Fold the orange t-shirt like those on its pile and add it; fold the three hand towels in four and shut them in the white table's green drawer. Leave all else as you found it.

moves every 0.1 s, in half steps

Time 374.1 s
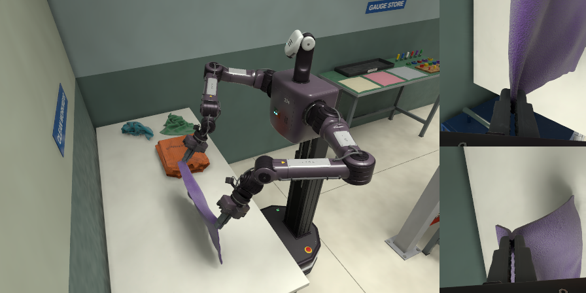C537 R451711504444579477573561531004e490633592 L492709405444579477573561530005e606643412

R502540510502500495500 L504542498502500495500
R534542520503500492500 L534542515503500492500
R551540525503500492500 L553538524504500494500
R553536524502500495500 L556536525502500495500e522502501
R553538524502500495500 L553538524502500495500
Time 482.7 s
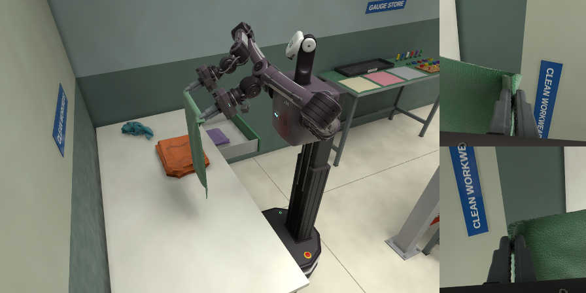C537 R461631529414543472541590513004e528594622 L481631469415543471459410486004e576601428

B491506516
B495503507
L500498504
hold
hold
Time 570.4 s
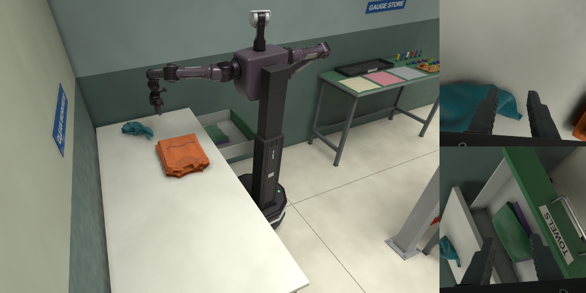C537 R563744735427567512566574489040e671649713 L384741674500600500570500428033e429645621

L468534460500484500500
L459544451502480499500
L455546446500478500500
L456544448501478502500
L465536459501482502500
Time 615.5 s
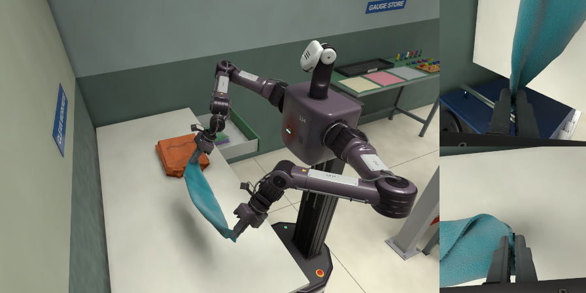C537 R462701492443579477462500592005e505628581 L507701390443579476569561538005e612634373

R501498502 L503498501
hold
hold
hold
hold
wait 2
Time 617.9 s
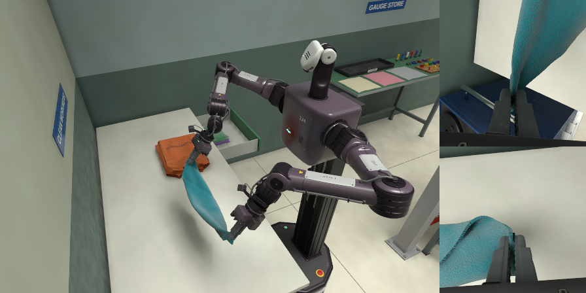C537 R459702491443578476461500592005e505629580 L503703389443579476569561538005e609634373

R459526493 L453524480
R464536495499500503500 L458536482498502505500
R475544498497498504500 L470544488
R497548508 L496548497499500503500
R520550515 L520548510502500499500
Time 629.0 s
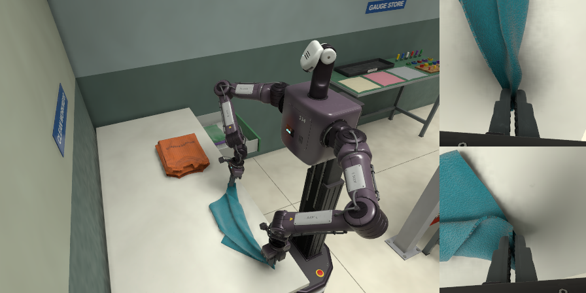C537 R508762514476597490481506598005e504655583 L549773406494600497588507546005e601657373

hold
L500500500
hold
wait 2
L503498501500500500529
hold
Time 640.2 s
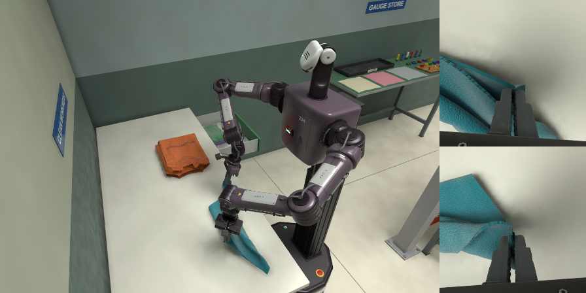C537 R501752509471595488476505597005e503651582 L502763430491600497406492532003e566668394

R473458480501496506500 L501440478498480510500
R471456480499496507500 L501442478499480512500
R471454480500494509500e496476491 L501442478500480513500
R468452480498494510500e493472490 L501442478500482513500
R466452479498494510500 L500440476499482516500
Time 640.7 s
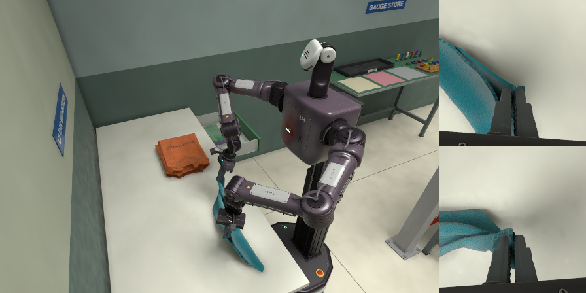C537 R492740504465592486472504596005e502644580 L501747424480598493403481514003e573662386

R467452482500494509500 L502444477499484516500
R466450480500496509500 L498442477499484516500
R466450480498496510500 L499444478500484513500e516468486
R467450482498496510500 L499442478500484513500e514458487
R467450482500494509500 L499442478498484514500e517466485
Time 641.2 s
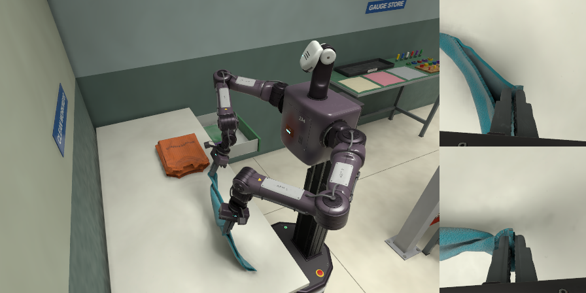C537 R483727498458589483467503594005e502638579 L501732417468594488405468500003e580655380

R467450482500494509500 L501442479499482516500e519474489
R470448483498496510500 L500440482499484516500e516462488
R470446483498496510500 L499440483501486515500e517464490
R471446485498496510500 L497440484501490515500e520474491
R471444485496498511500 L495438485499490516500e516478492
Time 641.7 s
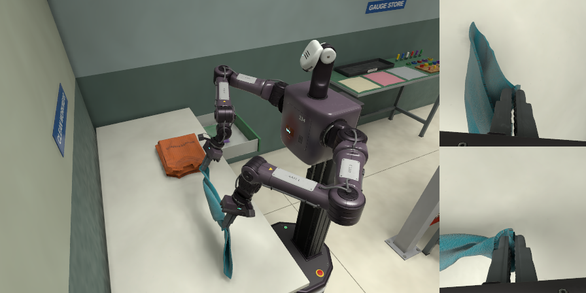C537 R474713493451585480463501593005e503633578 L500715412457588483412454487003e586646377

R473444484496498511500 L497440484498490514500e514472496
R473444484497498512500 L498440486501490515500e518464496
R474446488497498512500 L497440488501490515500
R474444488497498512500 L495438489501490515500
R481452491498498510500 L497450493500492513500
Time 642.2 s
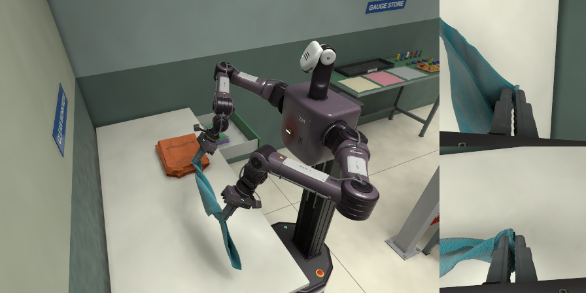C537 R466698489443578476462500592005e504628578 L498699408446581478421442479003e591639376

R489466494 L497464495498494510500e506484499
R494482496499500503500 L499480498e503484501
L501494502499500503500
hold
hold
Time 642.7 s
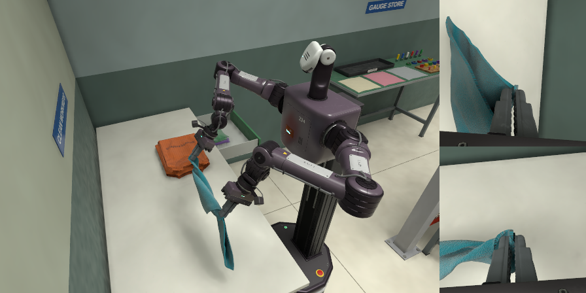C537 R463694488441577476462500592005e504627578 L497694407443579476424439478003e592636376

hold
hold
hold
hold
hold
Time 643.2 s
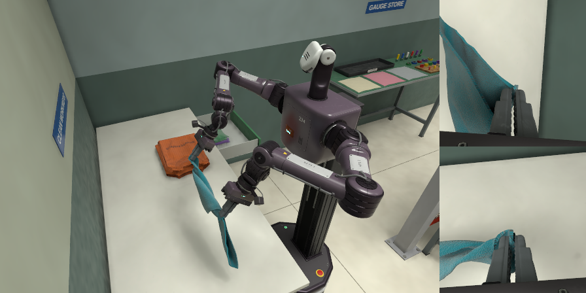C537 R463694488441577476462500592005e504627578 L498694407443579476424439478003e592636376

hold
hold
R505498502
hold
hold
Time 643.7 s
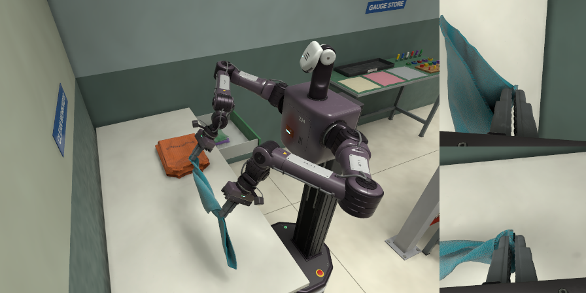C537 R464694488441577476462500592005e504627578 L498695407443579476424439478003e592636376

hold
hold
hold
hold
hold
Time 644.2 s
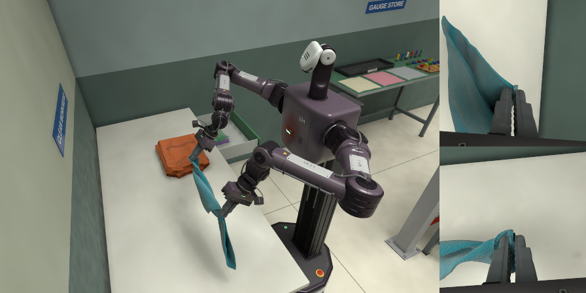C537 R464694488441577476462500592005e504627578 L498695407443579476424439478003e592636376

hold
R490510498499498503500 L495508498501498502500
R476522491499496503500 L485520492
R462536485499496503500e490514489 L474536488499496503500
R451546481497494504500 L471546485498494505500
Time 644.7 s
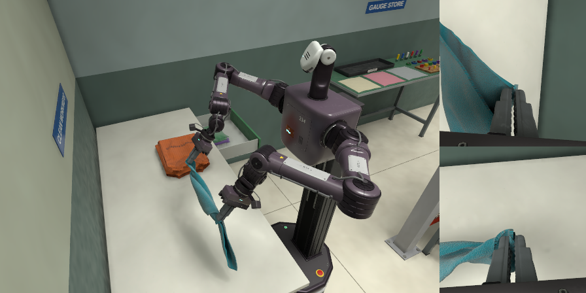C537 R460697487440576474460500592005e503629577 L495698406443578476425438477003e590638376

R449550480498494505500 L473550484498494505500
R452552483498494505500 L477550489498494505500
R457556483496492506500 L483552492496492506500
R462560485496490506500 L491554495496492506500
R468564488497488504500 L503558501499490503500
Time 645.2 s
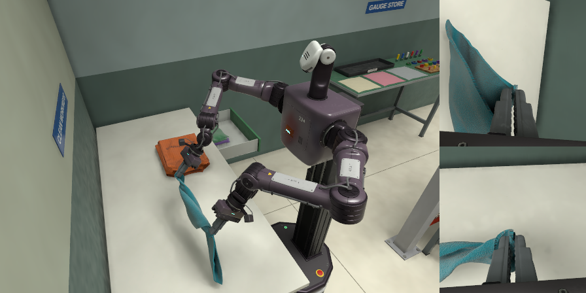C537 R446712481439573470455500589005e500638573 L488713403441575470429434474003e586645377

R473568490497484504500e492528488 L515560508500486500500
R479568492499480503500 L531558519499484498500
R485566496498480501500 L542556529500484496500
R496564500499482498500 L545554534502484495500e465522519
R502560504503482496500 L546552538504486494500
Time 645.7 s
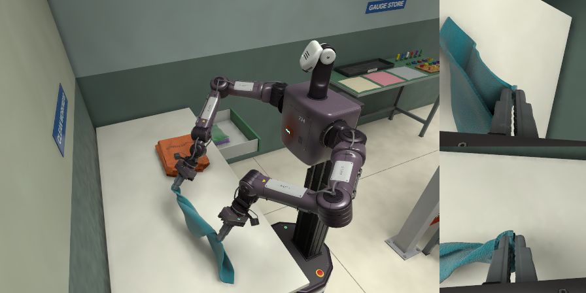C537 R440733479444572459441500581005e499645572 L495731408448577462432436464003e579652380

R509554514506484495500 L547550544505488491500
R513550523507486492500 L547546549507488492500
R514546531507488492500 L548542550509490491500
R518544534507490492500 L547542553509490491500e465514525
R519540535506490493500 L547540553507490492500e455498532
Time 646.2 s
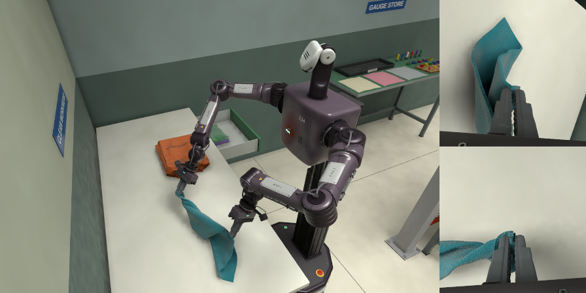C537 R442747485455579458431499573005e499649572 L508744421458583463432444453003e571659386

R519540535506490493500 L545538554507490492500e452490534
R519542535507490492500e504522509 L545540554509492491500e454488539
R519542535509490491500e503524507 L545542554509492491500e455490541
R519540535509492491500 L545542554511492490500e464500537
R519538535512494492500 L543542555514492487500e476514529
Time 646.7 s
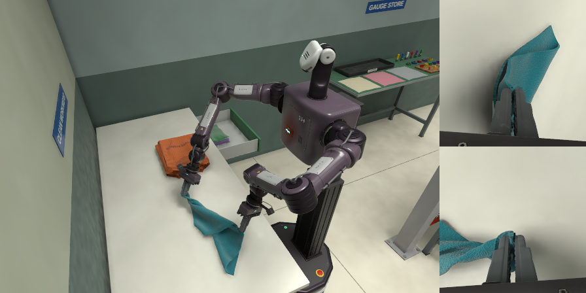C537 R447759495465585460425500566005e501653576 L519755436467588467432453443003e559657397

R523540535512494492500e501518497 L542544556514494487500
R523538535512494492500e504524503 L542544556515494489500
R522538538511494490500 L541544558515494489500
R522536538511494490500 L538542557514494487500
R519528531510494493500 L530534545513496490500
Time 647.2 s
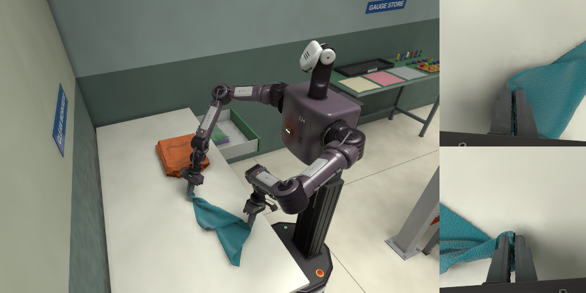C537 R453770505474591467422500562005e501657577 L530768452479595477431469434003e556667404

R515518522506496495500 L522522532510498493500
R509508509504498498500 L512510516
hold
L504500500
hold
hold
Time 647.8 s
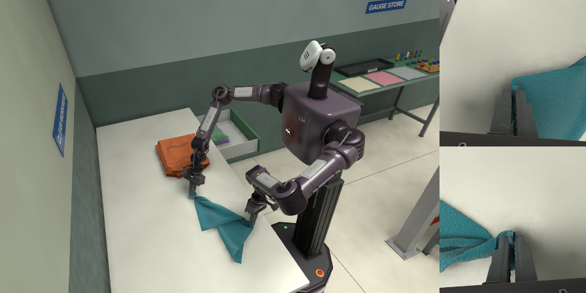C537 R454773508477593470421500561005e501658576 L532771457482597481431474432003e556670405

hold
hold
L503500496
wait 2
R502498499
hold
R504498498500500500528
hold
R502498499
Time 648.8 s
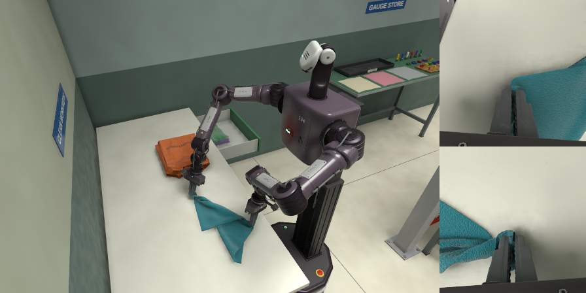C537 R454773508477592470421500561009e501658576 L532771456482597481431474432003e556670405

hold
hold
hold
hold
hold
R504482498503504496500
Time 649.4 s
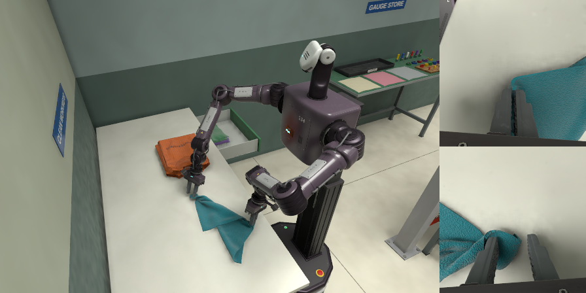C537 R454773508477593470421500561033e501658576 L532771456482597481431474432003e556670405

R504466500503512492500
R506452499506520489500
R510448498508524485500
R508452494508526485500
R510466493507528486500
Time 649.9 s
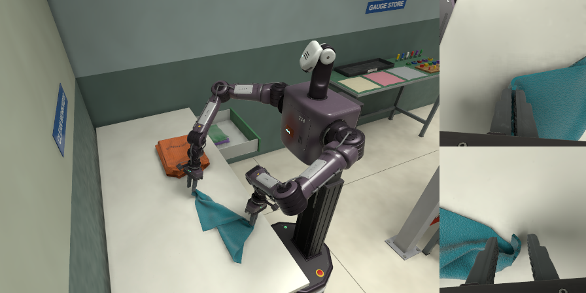C537 R455762507483596478433505574033e500653575 L533771456482597481431474432003e556670405

R512480488505530487500
R514488482504530489500
R518492472503530492500
R522492463503532492500
R527494454503532492500
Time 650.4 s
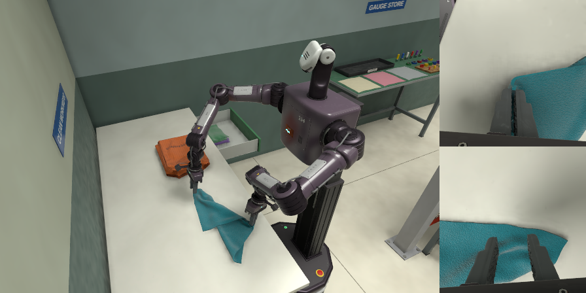C537 R460758500488598486462508592033e498653569 L532771456482597481431474432003e556670405

R526494448503530492500
R527494445503530492500
R529494444503530492500
R530496446501530493500e495508443
R526496448501532493500
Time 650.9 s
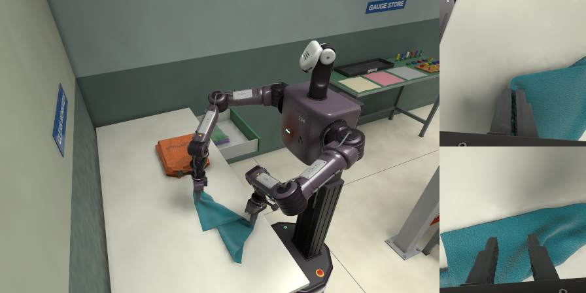C537 R467758485492599491491508599033e497656555 L532771456482597481431474432003e556670405

R523496450503532492500
R523498450503530492500
R522504448504530494500
R522508448505532496500
R522514448503532496500
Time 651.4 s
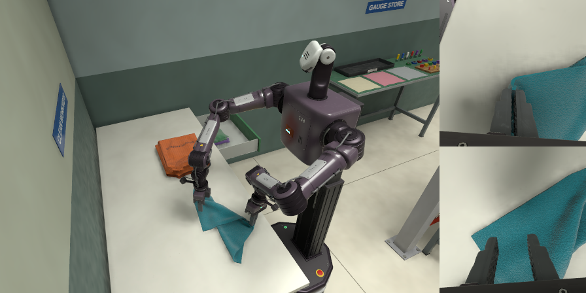C537 R472758472497600496518505598033e498660539 L532771456482597481431474432003e556670405

R521518450503532496500
R519522451505530496500 L503498501
R518524454503530496500
R517522466503524496500
R511516477502518499500
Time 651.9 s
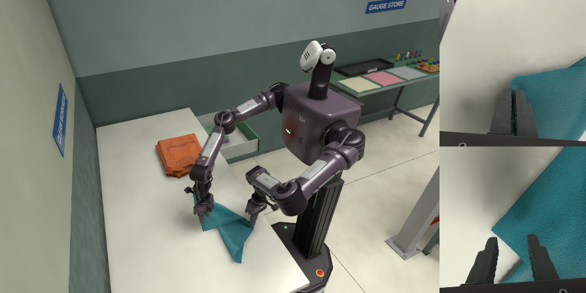C537 R476765459500600500546500589033e504666522 L533771456482597481431474432003e556669405

R507508490500510500500
hold
hold
R503496501
hold
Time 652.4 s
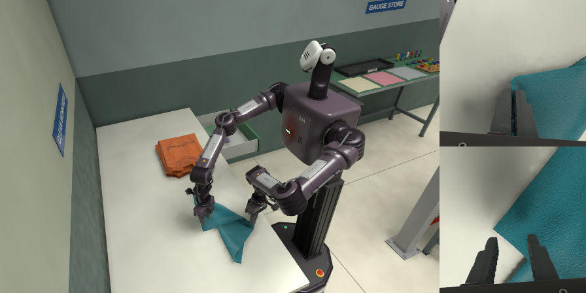C537 R477766458500600500549500587033e505667520 L533771456482597481431474432003e556669405

R503498501
R502510504500498500500
R503530505
R502544508501496502500
R502548508501494502500
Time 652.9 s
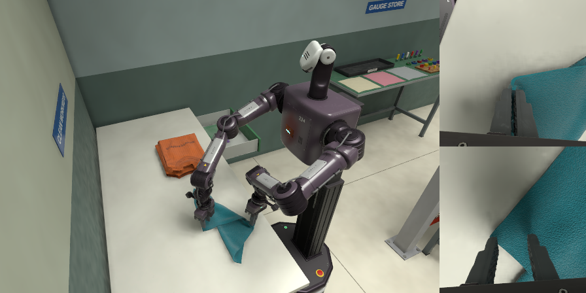C537 R476773459500600500547500588033e507671518 L533771456482597481431474432003e556669405

R503534505
R504514503
hold
R504498503
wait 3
R504498505
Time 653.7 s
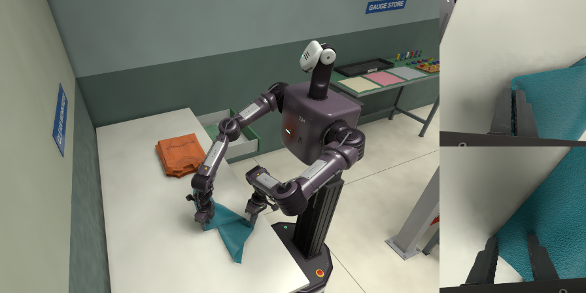C537 R476777459500600500546500589033e509673516 L533771456482597481431474432003e556669405

hold
hold
R502498504
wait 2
R504500503
R504502503
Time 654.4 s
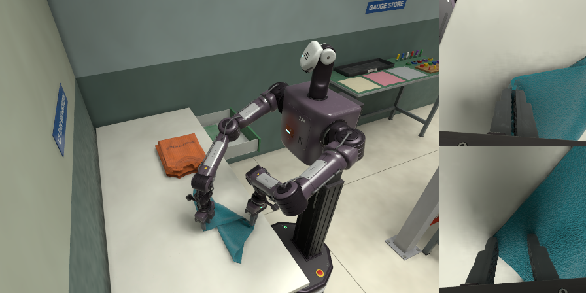C537 R476777459500600500546500589033e509673517 L533771456482597481431474432003e556669405

R504502503
hold
R504502503
hold
R504502503
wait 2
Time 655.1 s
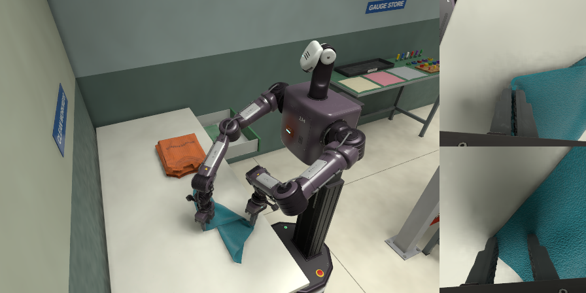C537 R477778459500600500546500589033e509674516 L533771456482597481431474432003e556669405

R504502503500500500493
R504504503
hold
hold
R504504503500500500497
hold
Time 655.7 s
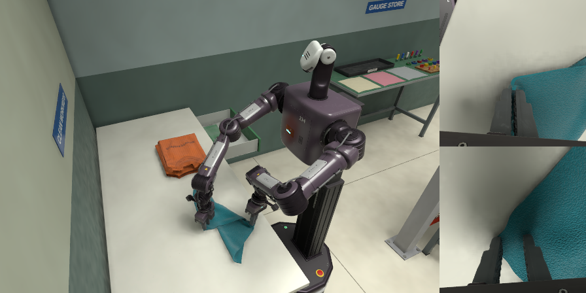C537 R476778459500600500546500589023e510674516 L533771456482597481431474432003e556669405

R504504503500500500494
hold
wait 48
R504504505500500500492
hold
hold
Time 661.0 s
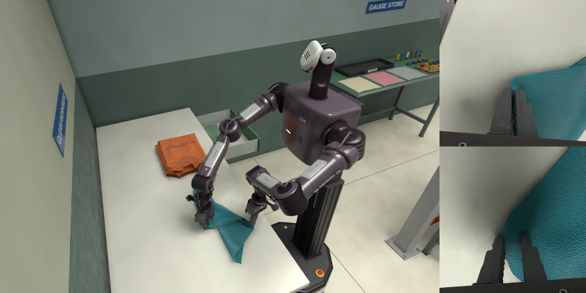C537 R476778459500600500546500589012e510674516 L533771456482597481431474432003e556669405

R504504503500500500495
R504504503500500500497
R504504503500500500497
hold
hold
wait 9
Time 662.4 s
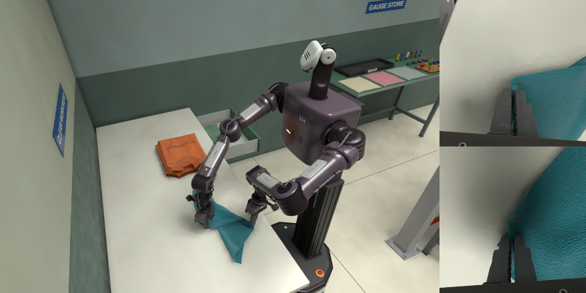C537 R476778459500600501546500589004e510674515 L533771456482597481431474432003e556669405

R504488505498500501500
R506470508496500502500
R507450514494500501500
R508432523494500501500
R514428529493500503500
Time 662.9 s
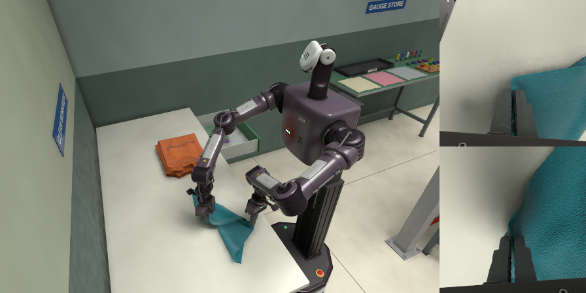C537 R477768462498600497546504589004e503669527 L532771456482597481431474432003e556669405

R518434534493500503500
R521442541495500503500
R526446545495500503500
R529452548495500503500
R534460553494500501500
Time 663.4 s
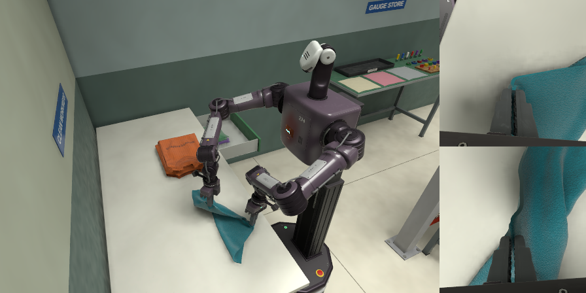C537 R483752473495599491546511588004e497662549 L533771456482597481431474432003e556669405

R535472556494500501500
R537482560495500503500e506490574
R540494561495500503500e511492570
R538502562495500503500
R538506562495500503500
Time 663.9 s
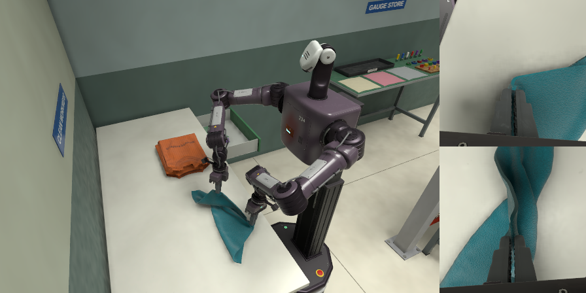C537 R492748488493599486546516588004e500660571 L533771456482597481431474432003e556669405

R540508563495498503500
R540510563495498503500
R538512562495500503500
R538520557495500503500
R536528554495500503500
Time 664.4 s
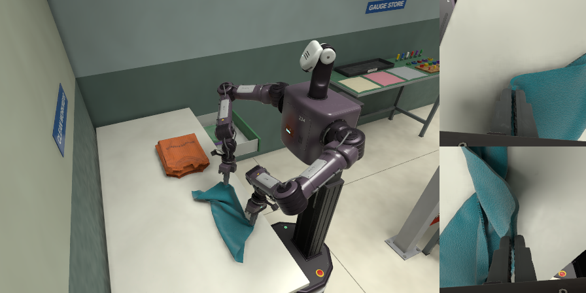C537 R503752506490598480545522587004e509661591 L533771456482597481431474432003e556669405

R533538551496500502500
R530544545496500502500
R522540534497500504500
R517528523497500504500
R511514510
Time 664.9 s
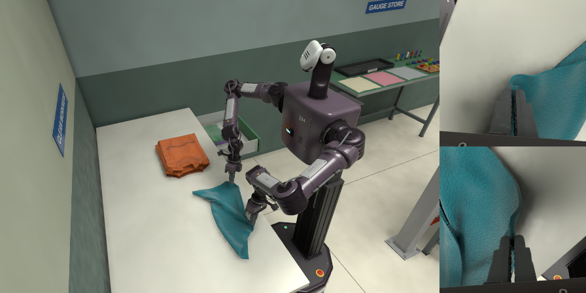C537 R510762518488597477544525586004e518662601 L533771456482597481431474432003e556669405

R505504502
hold
hold
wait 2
R501498497
R500498496
